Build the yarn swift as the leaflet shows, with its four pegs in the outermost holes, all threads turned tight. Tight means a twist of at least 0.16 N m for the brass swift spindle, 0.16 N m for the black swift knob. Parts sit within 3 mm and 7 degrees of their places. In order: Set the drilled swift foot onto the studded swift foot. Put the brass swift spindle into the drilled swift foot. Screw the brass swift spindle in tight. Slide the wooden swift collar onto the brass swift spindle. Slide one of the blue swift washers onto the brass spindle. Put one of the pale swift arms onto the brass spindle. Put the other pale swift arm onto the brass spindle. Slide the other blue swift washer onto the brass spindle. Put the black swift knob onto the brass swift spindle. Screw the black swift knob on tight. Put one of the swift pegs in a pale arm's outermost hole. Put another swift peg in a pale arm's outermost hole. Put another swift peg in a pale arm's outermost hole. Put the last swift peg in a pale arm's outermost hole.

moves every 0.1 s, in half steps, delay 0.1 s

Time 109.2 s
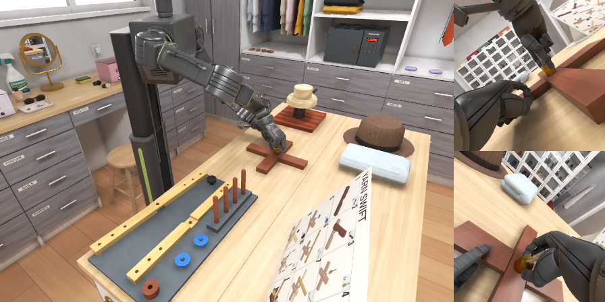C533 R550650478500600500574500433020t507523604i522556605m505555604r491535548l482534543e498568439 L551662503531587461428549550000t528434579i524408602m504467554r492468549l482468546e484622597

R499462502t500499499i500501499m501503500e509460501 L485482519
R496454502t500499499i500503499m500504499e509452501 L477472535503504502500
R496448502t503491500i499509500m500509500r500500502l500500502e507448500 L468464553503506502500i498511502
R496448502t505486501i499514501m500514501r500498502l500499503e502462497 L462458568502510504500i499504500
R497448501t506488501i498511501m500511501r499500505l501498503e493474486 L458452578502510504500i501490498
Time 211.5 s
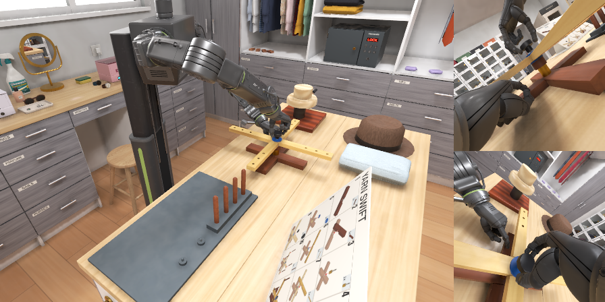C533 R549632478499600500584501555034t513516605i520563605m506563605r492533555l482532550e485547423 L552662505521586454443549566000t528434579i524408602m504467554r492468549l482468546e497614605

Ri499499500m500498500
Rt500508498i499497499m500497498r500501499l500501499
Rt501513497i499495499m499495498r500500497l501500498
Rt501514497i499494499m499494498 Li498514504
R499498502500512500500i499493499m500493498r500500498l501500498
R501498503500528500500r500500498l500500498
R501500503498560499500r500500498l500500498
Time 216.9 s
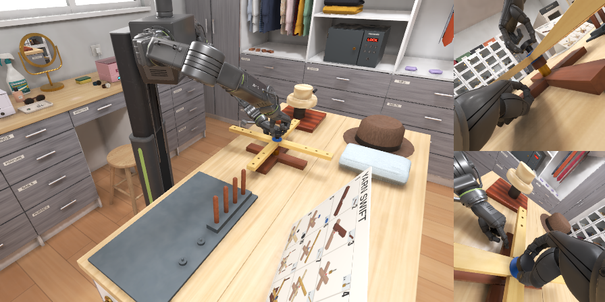C533 R549632478500600499586501550030t512518604i520560606m506560605r492534553l482533548e484549422 L552662506521586454443549566000t528434579i524408602m504467554r492468549l482468546e496614604

R502500501500596500500r500500498l501500498e504552505
R502498501501616498500t503514497r500500498l500500498
R502498501499624497500e544542543 Li497514503
R501498503498626499500m499493498r500500498l500500498e563514561
R501500503498626499500e584476587
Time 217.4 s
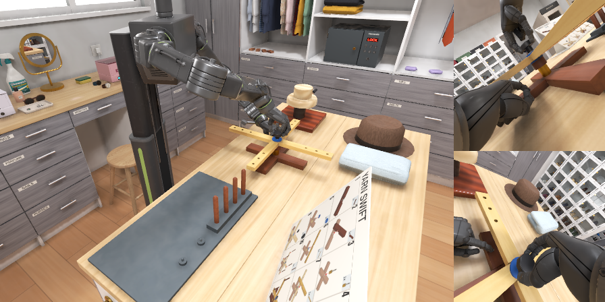C533 R550632478499600500598501478029t512518605i520560605m506560605r492534550l482533545e486559424 L552662506521586454443549566000t528434579i524408602m504467554r492468549l482468546e497614605

R502500504497626501500e595430610 Le505498496
R501498503497626501500t504515497r500501498l500501499e594402634
R502498501496626499500e580406641
R501498498496624499500e560428635
R503498499497618501500e542452621
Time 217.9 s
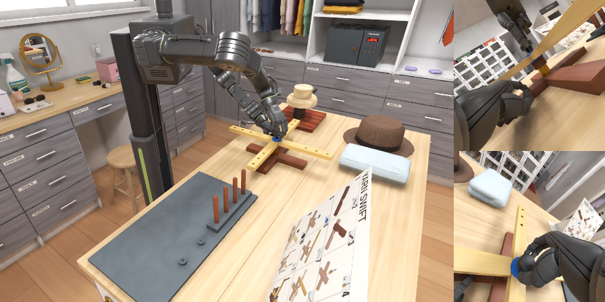C533 R550632479500600501541501409029t511518605i520560605m505560605r492534548l482534543e504547446 L552662506521586454443549566000t528434579i524408602m504467554r492468549l482468546e497614605

R502498501497604501500e530474601 Li497514504
R502496501498572499500
hold
R502498501500512500500
hold
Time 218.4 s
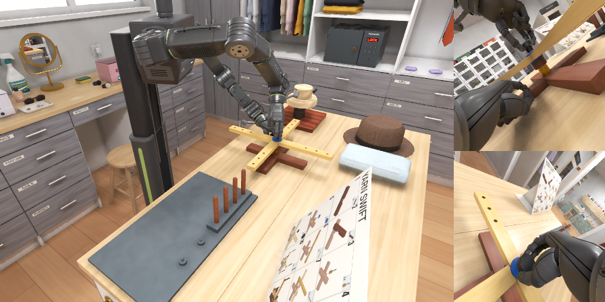C533 R550632479500600500485500401029t512518605i520560605m505560605r492534548l482534543e510541464 L552662506521587454443549566000t528434579i524408602m504467554r492468549l482468546e497614604

hold
R500498500500484500500t503511498i499494499m500494498r500501500l500501500e499488504
R500498500500464500500t501504500i500498500m500498500 Li498514504
R500500500500430500500t500499500i500501500m500501500r500499500l500499500
R501500498502402501500t499499500i500501500m500502500r500499500l500499500e483480453
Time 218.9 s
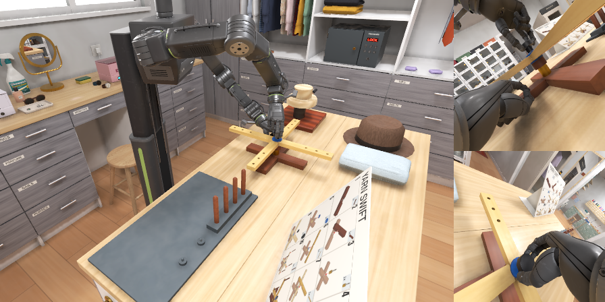C533 R550632479500600500497500400031t512518605i520561605m505561606r492535548l482535543e510539464 L552662506521586454443549566000t528434579i524408602m504467554r492468549l482468546e497614605

R501500498500384500500t499498500i500502500m500502500e475490426
R497500501500376500500t500498500i500503500m500502500e467500409
R496500499500374500500t500495500i500505500m500505500r500500501l500500501e453520385
R494500501502374501500r500499502l500499503e439542371
R496500499502376501500r500501504e423564363
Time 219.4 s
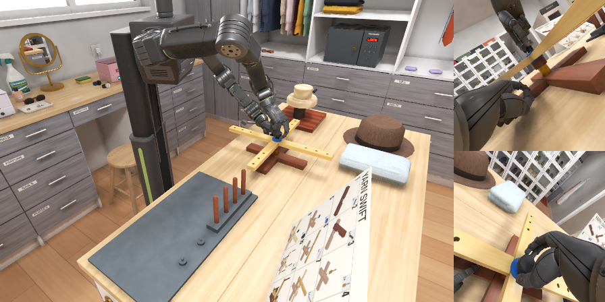C533 R550632479499600500574500433039t512513605i520565605m505565606r492534548l482534544e504537449 L552662506521586454443549566000t528434579i525408602m504467554r492468549l482468546e497614605

R498498499501376498500t501499500r500500504l501499505e411570372 Li497514504
R498498496501376498500m501500500r500499503e412562394 Le506500499
R499498494502376497500t500501500r500499503e426534423 Li497514504
R501498496501382498500e451512454 Le505494496
R501498498502396497500l500500501e475496479
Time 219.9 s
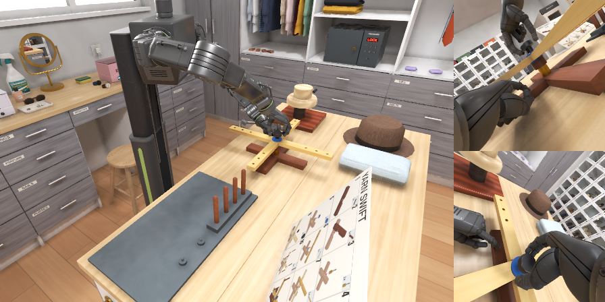C533 R549632479498600499598502518043t513512605i520566605m505567606r492533553l482532549e488549425 L552662506521586454443549566000t528434579i524408602m504467554r492468549l482468546e497614605

R503498499502432497500r500500501 Li497514503
R504496501502466497500
Rr500501501
hold
hold
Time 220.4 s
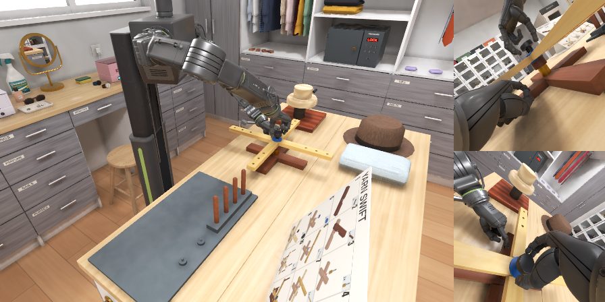C533 R550632478500600499584500555042t512512605i520566605m506567606r492533555l482532550e485548423 L552662506521586454443549566000t528434579i524408602m504467554r492468549l482468546e497613605

Rt500503500i500497500m500497500
Rt500505500i500492500m500494500
Ri500495500
Rt500505500i500495500m500494500 Li498513504
Rt500505500i501500500m500495500
Rt500502499i500499500m500498499
Rt501507498i500496499m500497498r499500499
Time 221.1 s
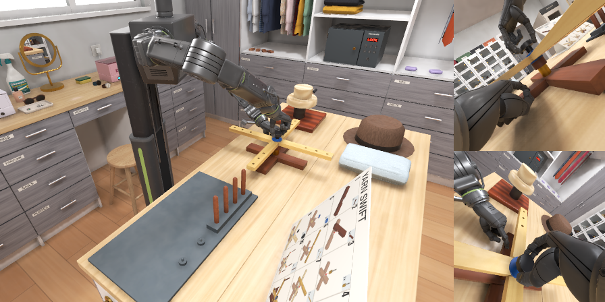C533 R550632478500600499584500555032t512517605i520561605m506560606r492534555l482532550e485548423 L552662506521586454443549566000t528434579i524408602m504467554r492468549l482468546e497613605

Rt501512497i499493499m499495498r499500497l500500498
R499500502500502500500t501514497m499493498l501500498
R499500502500516500500i499493499
R499500502500536500500t501514497i499493498m500493498r500500498l501501498
R499500502500568500500t502514497r500500498
R500500500500598500500r500500498l500500498 Li497514503
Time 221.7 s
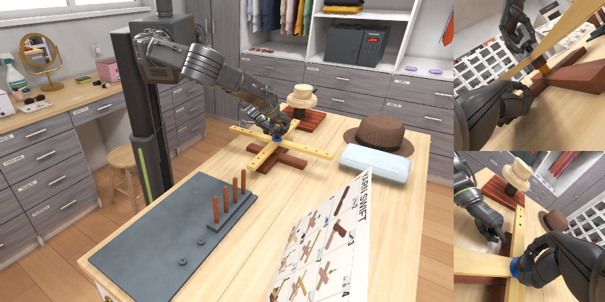C533 R550632478499600499590501544029t511518604i520560605m505560605r491534552l483533547e484550422 L552662506521586454443549566000t528434579i524407602m504467554r492468549l482468546e497613605

R502498501501616498500e520554520
R502498501499624497500i499493499r500500498l500500498
R502498504499626497500e563514561
R502498504498626499500e584474587
R502500504497626501500t503514497r500501498l500501499e598428610
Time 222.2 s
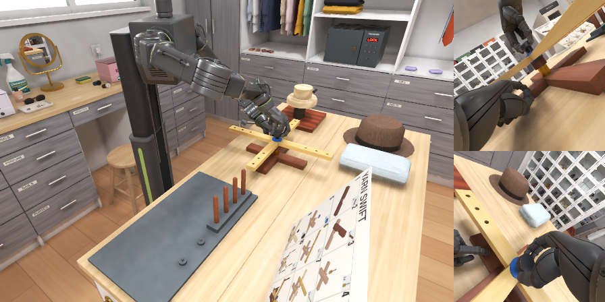C533 R550632478499600501592501460029t511518604i520560605m505560605r492534549l482533545e489560426 L552662506521587455443549566000t528434579i524408602m504467554r492468549l482468546e497614605

R501498503497624501500e594400634 Li498514504
R502498501497626501500e580406641
R503496499496624499500e560428635
R503496499497618501500t505514497r500501499l500501499e544454622 Li498514504
R502498501497604501500e530474601
